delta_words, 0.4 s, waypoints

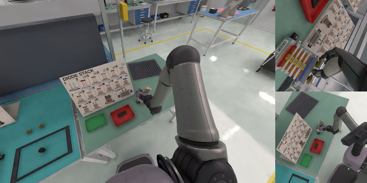R 32 550 429, 19 42 89, -98 -2 22, 23, tips 12 15 104, 12 64 105, 5 37 60, -9 34 54. Base. Head -18 52. Camera 673, 0 79 61, 100 0 0

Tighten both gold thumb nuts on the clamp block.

R left 2 up 1 near 1 ccw 20 close 1t500500499i500500500m500500501r500500501 B500500500 E500499
